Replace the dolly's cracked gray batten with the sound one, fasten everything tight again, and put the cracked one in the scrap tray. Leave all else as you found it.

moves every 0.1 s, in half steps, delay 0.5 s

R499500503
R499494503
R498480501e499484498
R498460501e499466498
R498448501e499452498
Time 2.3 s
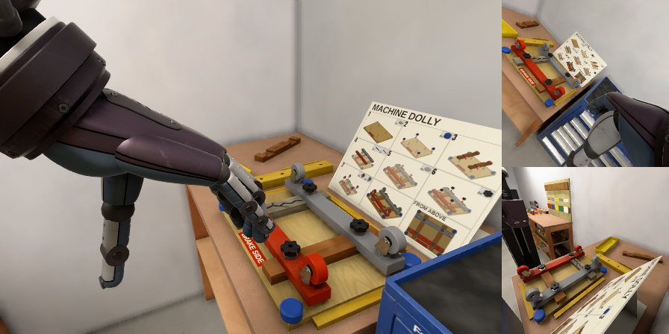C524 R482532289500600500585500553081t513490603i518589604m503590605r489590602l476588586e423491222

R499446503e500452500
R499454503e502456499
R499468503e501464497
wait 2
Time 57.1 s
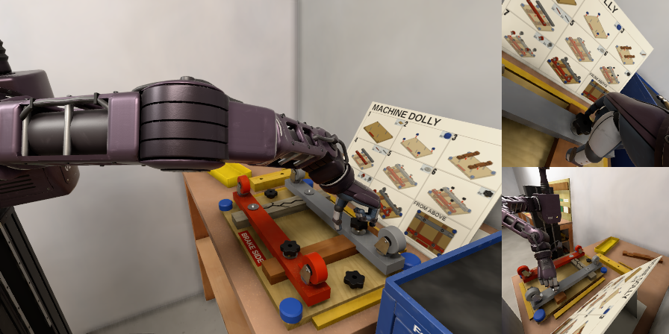C524 R545589370499600500599501512039t513504604i513575605m505536562r492534555l482533549e477519320

hold
hold
Rt500505500i500495500
hold
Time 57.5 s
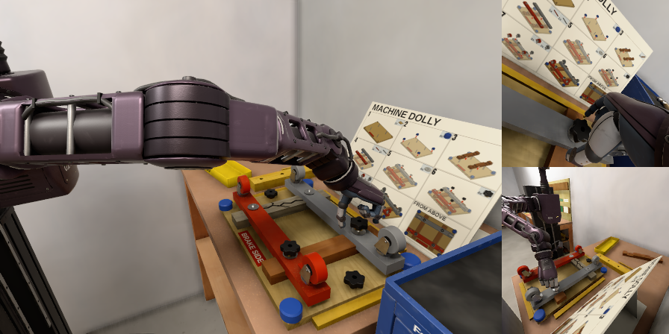C524 R546588370500600500599500512039t513504604i512575605m505536562r492534555l482533549e478520322

Rt500505500i500495500
Rt500504500i500495500
Rt500504500i500495500
Rt500504500i500495500
Rt500504500i500495500
Rt500504500i500495500
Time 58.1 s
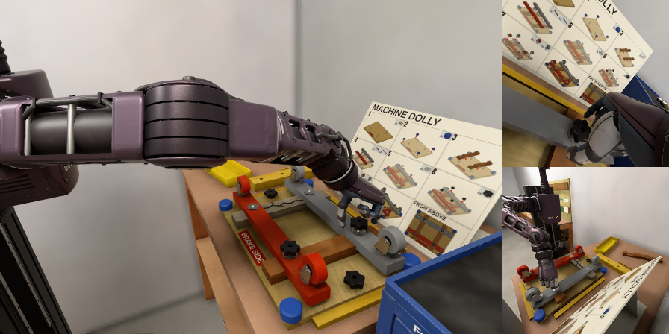C524 R546588370500600500599500512034t513507604i512571605m505536562r492534555l482533549e478520322

Rt500504500i500495500
Rt500504500i500499500
Rt500501500i500498500
Rt500505499i501492498m500500499r500500499
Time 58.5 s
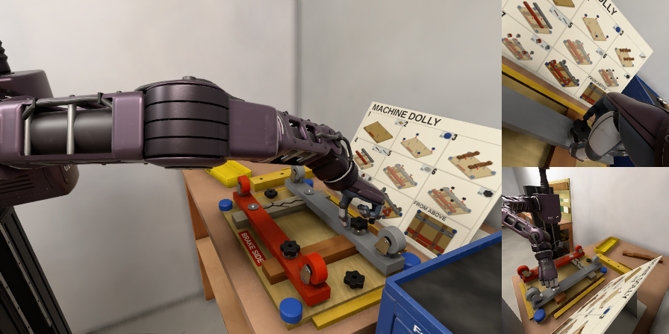C524 R546588370500600500599500512026t513512604i512565605m505536562r492534555l482533549e478520322

Rt501510498i502487497m500500497r500500497l501500498
Rt501513498i502485497
R498498501500482500500m500500497
R496498501500452500500t501513498m500500497r500500498l501500498e494500481
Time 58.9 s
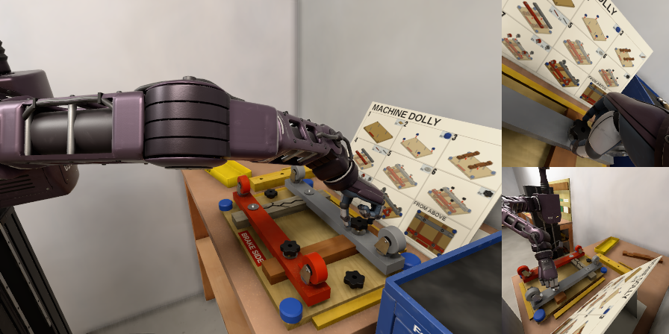C524 R546588370500600500599500512021t513515604i512562606m505536562r492534555l482533549e478520322

R496498501500428500500r500500498
R498494501499438498500m500500497r500500498l500500498
R498490501
Rm500500498r500500498l500500498
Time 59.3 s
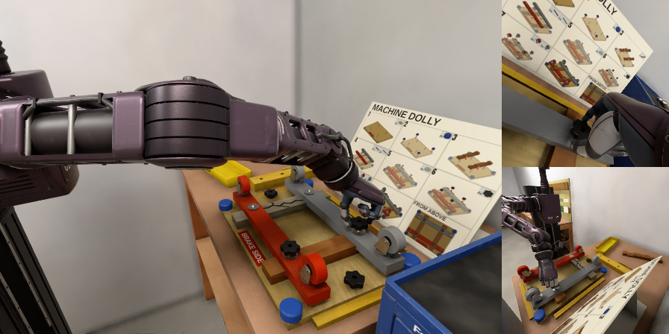C524 R546588370500600500599500512019t513517604i513560605m505536559r492534553l482533548e478520322

R496492501500498500500
R498496501t502513497m500501498r500500498l500501499
hold
hold
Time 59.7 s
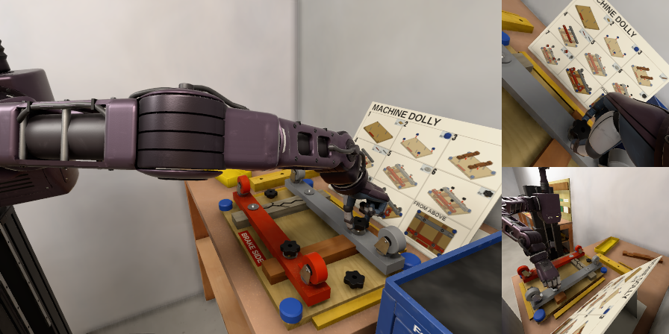C524 R546588370500600500589500545019t512517604i513560606m505536556r492534551l483533546e477521319

R490484496500504500500r499501499l500501499
R476470488500508500500
R449468469500512500500
R427480452500516500500
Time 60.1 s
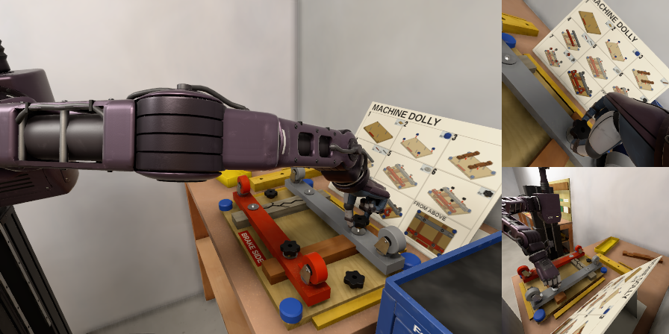C524 R546587370500600500587500550019t513517604i513560606m505537554r492534549l482533544e477521318

R425490437500516500500r500501499
R444498434500514500500
R473518444500510500500e476504456
R495540461500508500500
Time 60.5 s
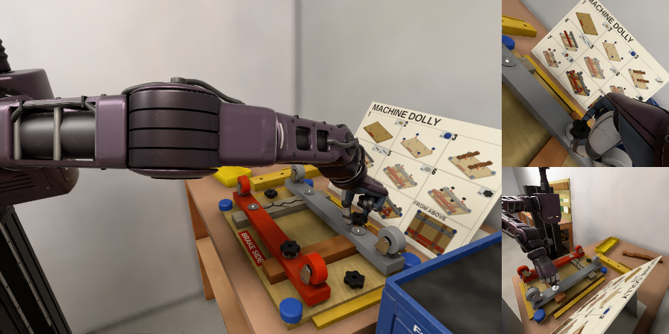C524 R544584369500600500588500547019t513517604i513560606m505537553r491535548l482535543e476519316

R505564481
R501578493
R498568501
R498548501
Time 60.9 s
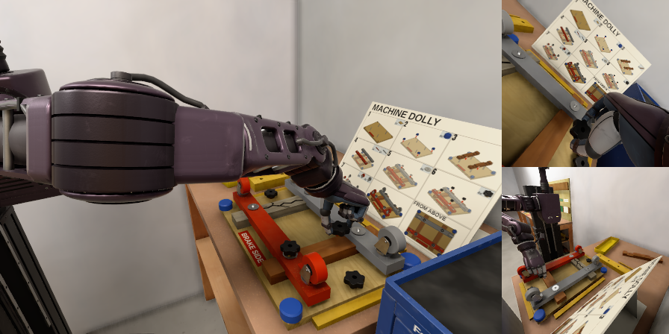C524 R532582357500600500592500538019t513517604i513560606m505537553r491535547l482535543e469516301

R499524503
hold
hold
hold
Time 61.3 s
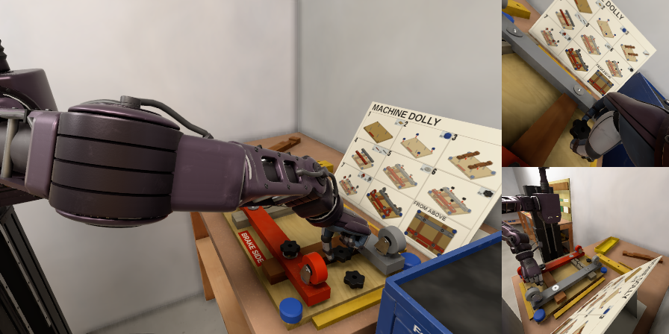C524 R532594353500600500593500536019t513517604i513560606m505537553r491536547l482535543e469520300

R498498501t501510499i501490498
R498496501t500503500i500496500
R498494501t500499500i500501500
R498490501t500497500i500503500
R496478501500502500500t500495500i500505500
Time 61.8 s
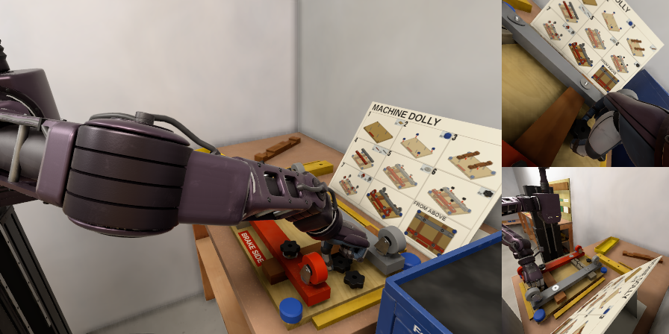C524 R533599354500600500593500536019t513517604i513560606m505537553r491536547l482535543e470524301

R496462501500504500500t500487499i500514499m500499504r500500503l500500502
R496440501500508500500t500490500i500512500m500500505r500499503l500499503e495468493
R498424505500510500500t500494500i500507500m500500505r500499506l501498505
R493430514500512500500i500501500m500500505r500500503
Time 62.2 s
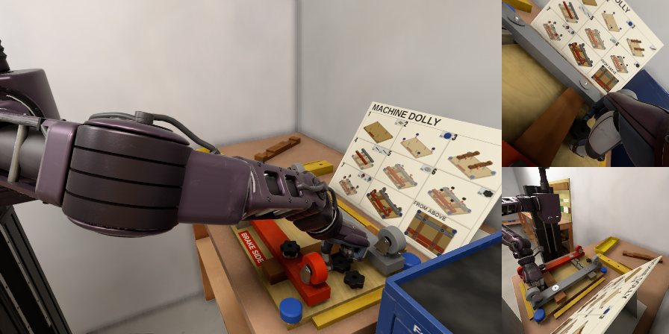C524 R533599353500600500593500536021t513515605i513561606m505537553r491536547l482535543e470524301

R484450524500512500500m500499504r500500503l500500502
R463474526498512501500m500500503l500500501
R441488519498512501500r500500502l500500502
R414496500500514500500
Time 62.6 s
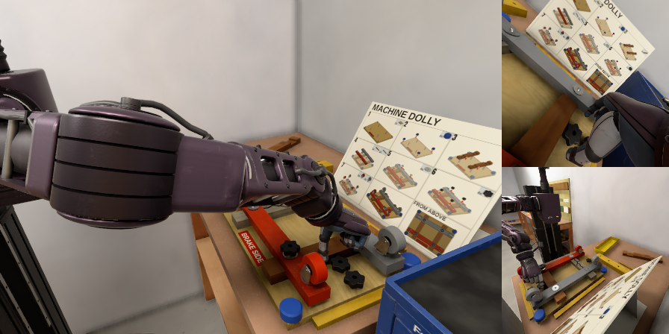C524 R532590354500600501594500533039t513504604i513575606m505537557r491535550l482534545e469521300

R398500482500514500500r500500501
R392500472500514500500r500499501e457508442
R402502470500512500500e462506453
R425506478500510500500e471506466
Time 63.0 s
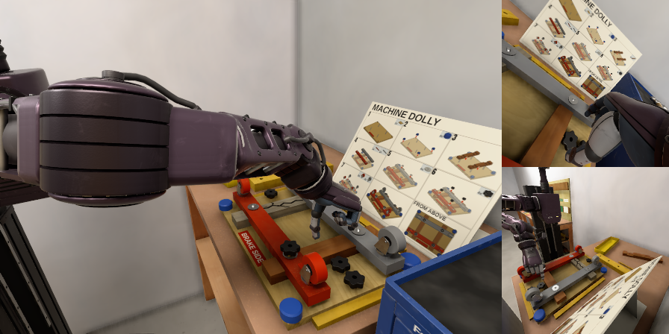C524 R528582357500600500597500525039t513504605i513574606m505537562r492534554l482533548e468516300

R451512485499508503500e483508479
R474512493499504503500
hold
hold
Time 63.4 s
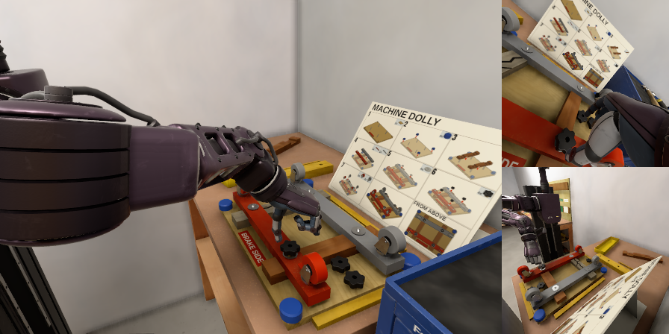C524 R513582355501600500598499517039t513504605i513574606m505537562r492534555l482533550e463517292

hold
hold
hold
hold
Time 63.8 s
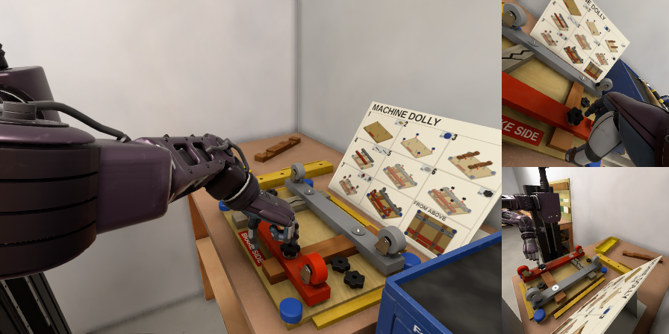C524 R502584351500600500599500512039t513504605i513574606m505537562r492534555l482533550e459518287

hold
R486504493
R474510484
R471518481
R478524487
R488524496
R500522504
R514512509
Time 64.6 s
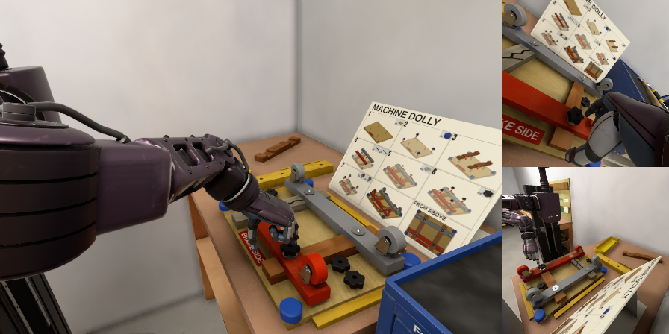C524 R501584351500600500599500512039t513504605i513574606m505537562r492534555l482533550e458518286

R527506509
R532498511
R533498519i500505500
R527498530
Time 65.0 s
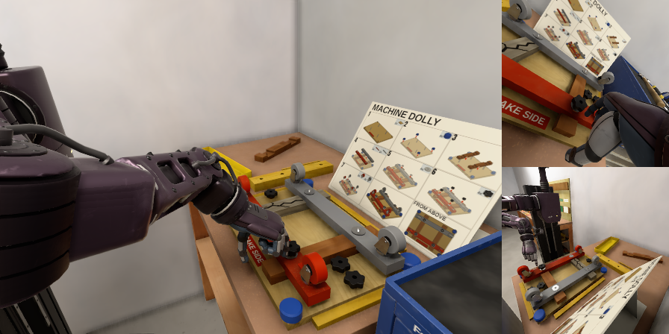C524 R497588348500600500599500512039t513504605i513574606m505537562r492534555l482533550e456521284

R519498538i502505499
R504498543e529490534
R490498545i503500500
R466498539i502498501
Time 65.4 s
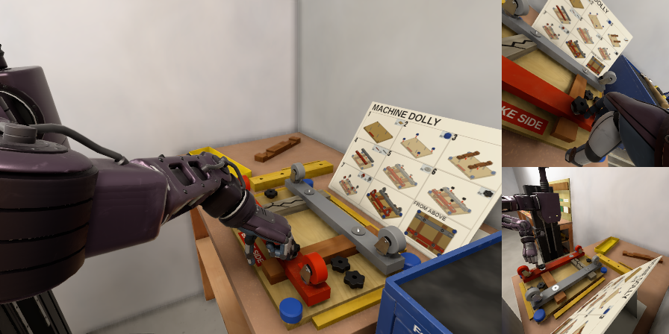C524 R501589349500600500599500512037t513504605i512570606m505537562r492534555l482533550e458521286

R449502524i501497501
R442500489i500497500
R450502455i499497500
R493502434
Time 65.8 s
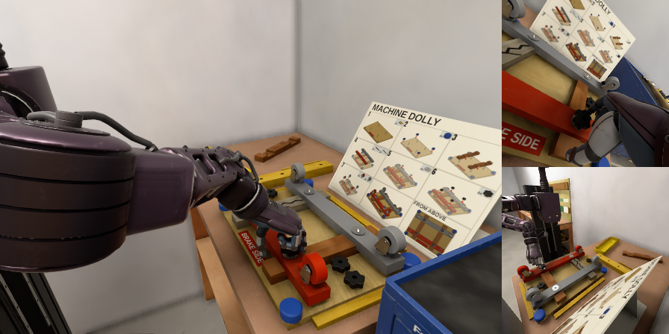C524 R505589355500600500599500512041t513504605i512578605m505537562r492534555l482533550e463520291

R541502436i498500500
R569500485i498502500
R566500541i498508500e541490548
R518500579i499508499e555492567
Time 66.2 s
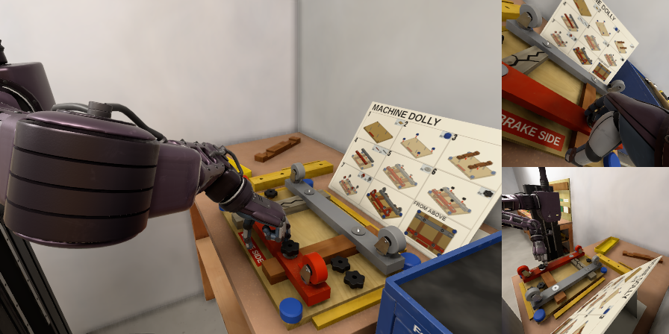C524 R497590359500600500599500512040t513504605i514576605m505537562r492534555l482533550e464520293

R464498577i502504500e538492547
R429496522
R435494461i502496501
R484498427i501497500
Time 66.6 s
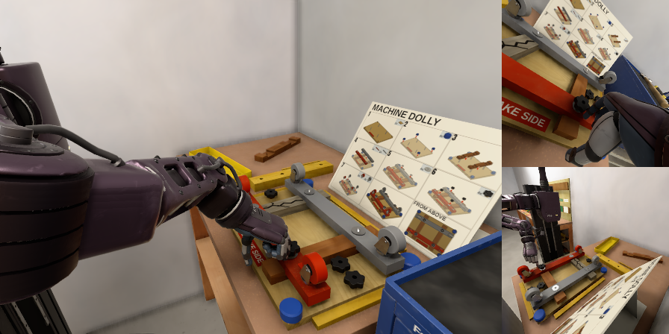C524 R500590349500600500599500512036t513504605i513568606m505537562r492534555l482533550e458521286

R539502431i499496500
R571502483i497501499
R568502540i497507499
R518500579i498508499e555490567
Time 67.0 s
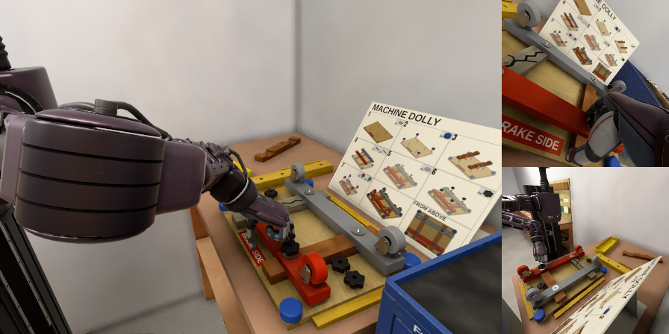C524 R500590360500600500599500512042t513504605i512579605m505537562r492534555l482533550e465520294

R465498579i502505500e540494553
R430496524
R435496461i502495501
R486498426i501497501
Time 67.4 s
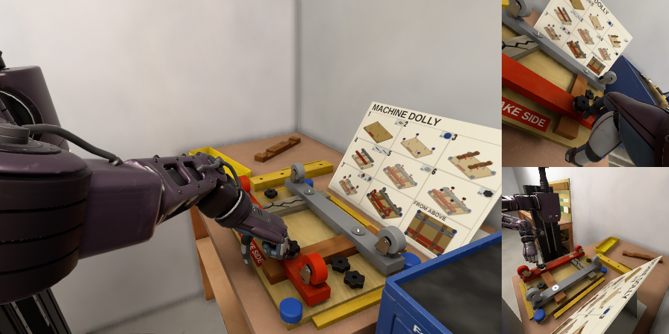C524 R498589349500600500599500512036t513503605i514568606m505537562r492534555l482533550e458521286

R539500431i498496501
R571500483e504490505
R566502542i498506499e544486551
R520500578i499507499e556484564
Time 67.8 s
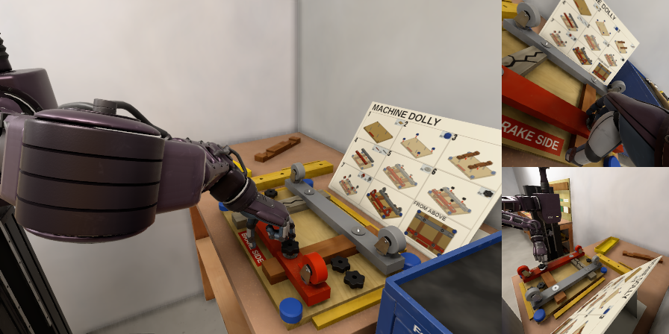C524 R499590360500600500599500512041t513504605i512578605m505537562r492534555l482533550e465520294

R466498576i501505499
R432496523i503498500
R436500463i502494501
R486498428i501496501
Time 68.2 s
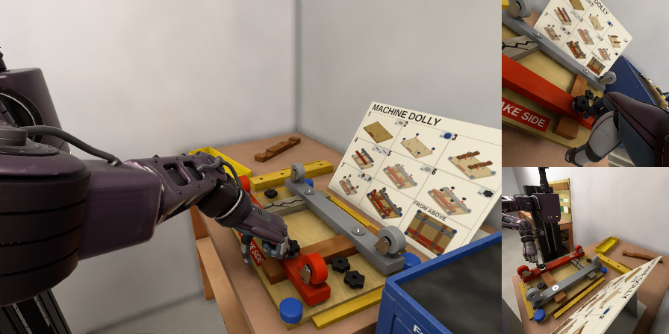C524 R500589349500600500599500512037t513503605i513569606m505537562r492534555l482533550e458521286

R539500431i499496501
R571500483i498501500e499506498
R573502538i498507499e539502543
R550500555i499508499
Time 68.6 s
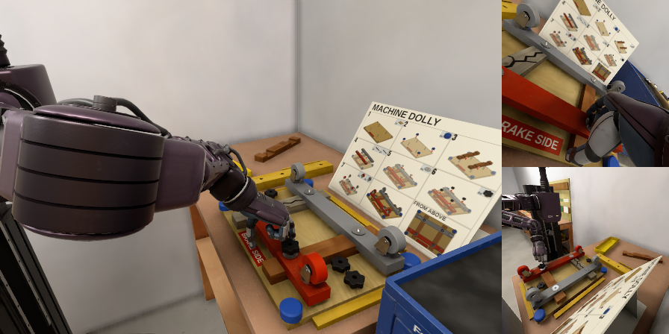C524 R499589360500600500599500512041t513504605i512579604m505537562r492534555l482533550e465519294

R523498541i501506500
hold
Ri501499500
hold
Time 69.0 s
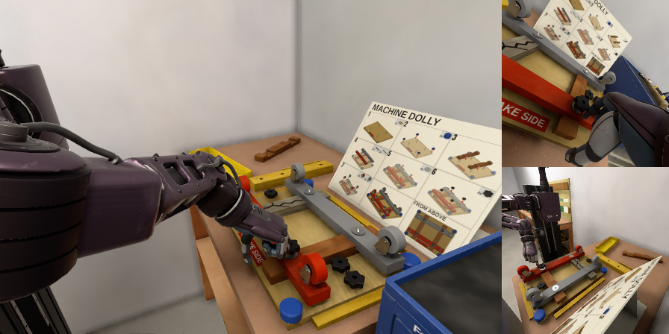C524 R498589349500600500599500512036t513504605i514568606m505537562r492534555l482533550e458521286

hold
hold
hold
hold
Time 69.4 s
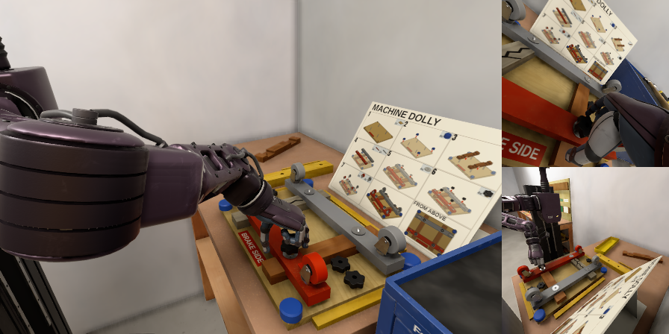C524 R507589356500600500599500512040t513504605i512577605m505537562r492534555l482533550e463521292

R469498525
R438498540
R423498513
R436498463i500495501
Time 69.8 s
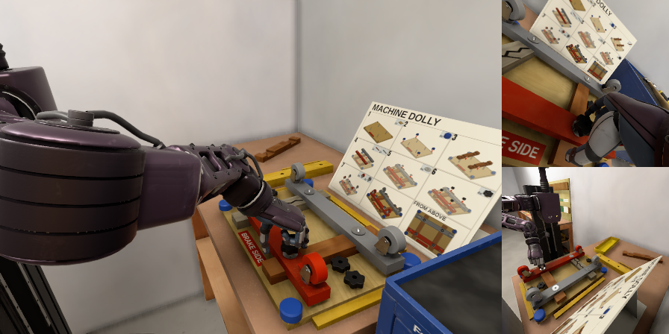C524 R507589356500600500599500512040t513504605i513575605m505537562r492534555l482533550e463521292

R486498428
R536500429i498498500
R570500481i498502500e504492505
R566502541i498506499e543488549
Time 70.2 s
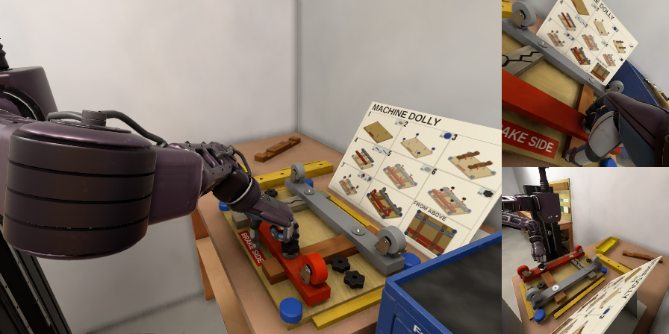C524 R502589359500600500599500512042t513504605i513579605m505537562r492534555l482533550e465521294

R518500577i499505499e555486562
R464500577i502504500
R431496521
R433498462i502495501
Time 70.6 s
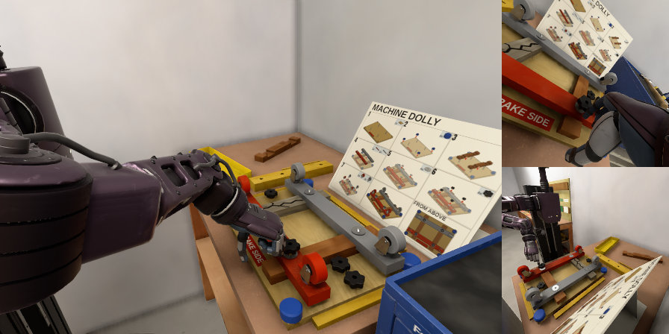C524 R498589349500600500599500512036t513504605i513568606m505537562r492534555l482533550e457523285

R486498426i501497500
R536502429i498496500
R569502483
R566502542i498506500
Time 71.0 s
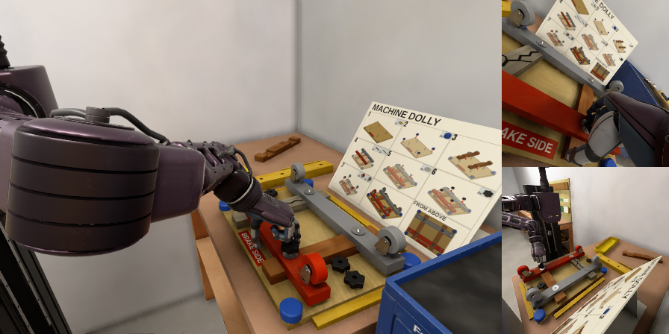C524 R503589359500600500599500512042t513504605i511581604m505537562r492534555l482533550e465521294

R516500578e553490563
R462498573
R429496517i500498500
R438498458i500497500
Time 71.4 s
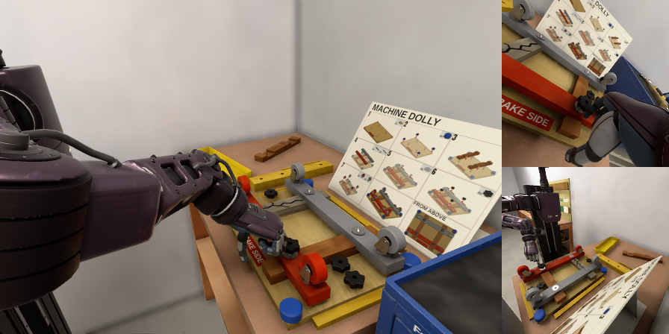C524 R497589350500600500599500512037t513503605i514569606m505537562r492534555l482533550e457522285

R486500426
R540500432
R568500488
R572500540i501504500e543484549
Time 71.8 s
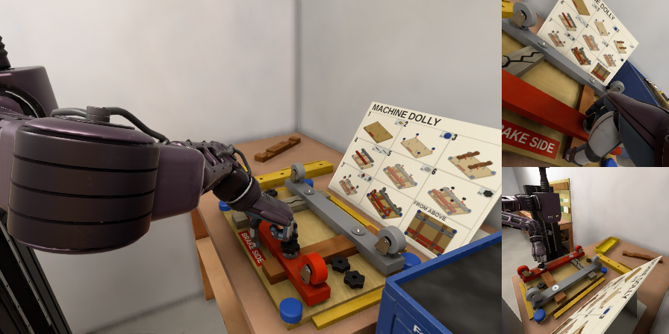C524 R500589360500600500599500512040t513504605i512576605m505537562r492534555l482533550e465521294

R554496554i501502500e547484554
R535490533
R514490509
Ri500499500
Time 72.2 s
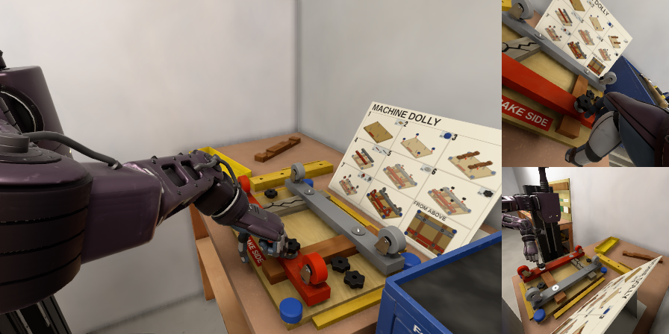C524 R499589349500600500599500512039t513503605i512573605m505537562r492534555l482533550e457522285

hold
hold
hold
hold
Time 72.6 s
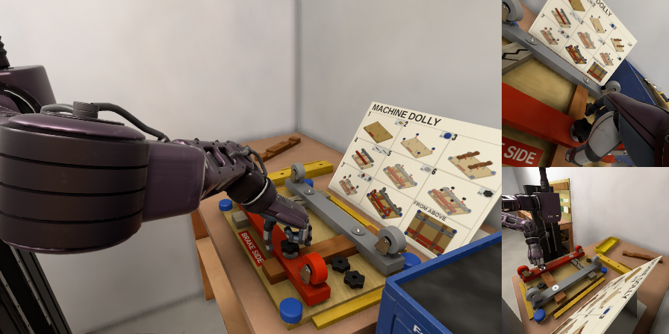C524 R508588356500600500599501512040t513504605i513576605m505537562r492534555l482533550e464520293

hold
Rt500504500i500495500
R501500502
Rt500504500i500495500
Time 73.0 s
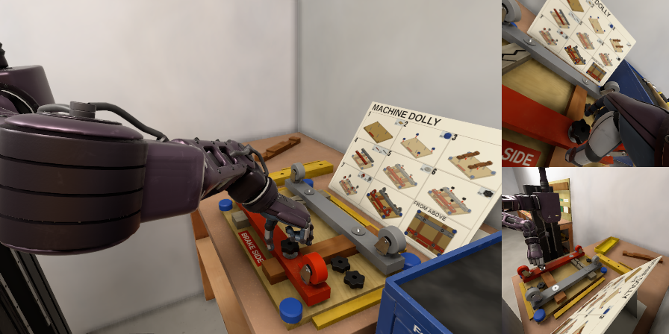C524 R509588356500600500599500512040t513504605i513575605m505537562r492534555l482533550e464520293

Rt500504500i500495500
Ri500495500
Rt500504500i500495500
Rt500504500i500495500
Rt500504500i500495500
Rt500504500i500495500
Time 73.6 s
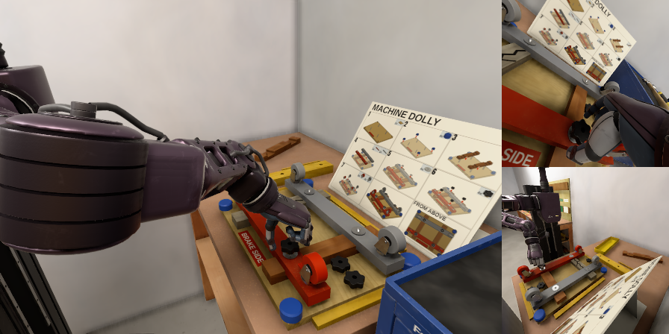C524 R509588356500600500599500512034t513507605i513570605m505537562r492534555l482533550e464520293

Rt500504500i500495500
Rt500504500i500497500
Ri500496499
Rt500508499i501491498m500500498r500500498l500500498
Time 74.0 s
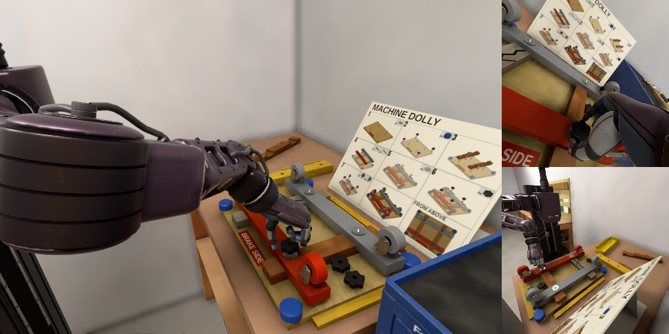C524 R509588356500600500599500512026t513512605i513564605m505537562r492534555l482533550e464520293

Rt501513497i502486496m500500497l501500498
R496498501500476500500t501513497r500500497
R496500501500434500500t501514497i502486497m500500497l501500498
R497496499500422500500r500500498
R498490501501448497500m500500497r500500498l500500498
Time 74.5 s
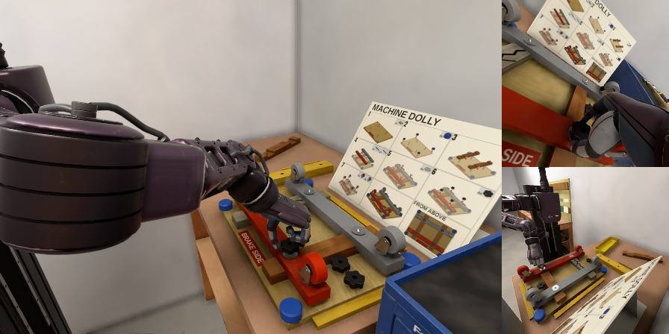C524 R509588356500600500599500512021t513515605i513560606m505537562r492534555l482533550e464520293

R499490503i501485496r500500498l500500498
hold
R498496501m500500498r500500498l500501498
R498498501
